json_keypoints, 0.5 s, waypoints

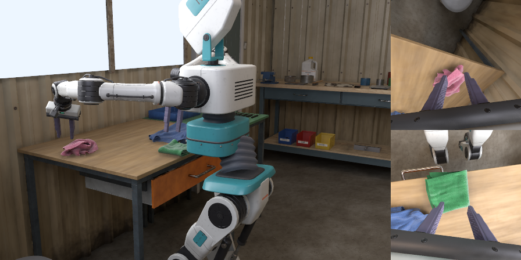R 350 -114 910, 6 13 -99, 28 95 14, 61. L 663 250 918, 41 -35 -84, 80 57 16, 44. Base. Camera -670 1351 1303, 51 -83 -22, -85 -52 0
{"right": {"points": [342.3, -129.7, 1029.0, 338.5, -152.6, 904.5, 361.6, -75.6, 916.1]}, "left": {"points": [613.9, 291.3, 1019.3, 689.2, 268.0, 923.3, 637.6, 231.1, 913.2]}, "base": [0.0, 0.0, 0.000]}

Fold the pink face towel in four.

{"right": {"points": [352.2, -126.9, 1039.5, 348.8, -140.7, 913.6, 383.6, -69.4, 931.1]}, "left": {"points": [618.0, 319.3, 991.1, 683.2, 284.0, 891.4, 650.3, 231.7, 909.1]}}
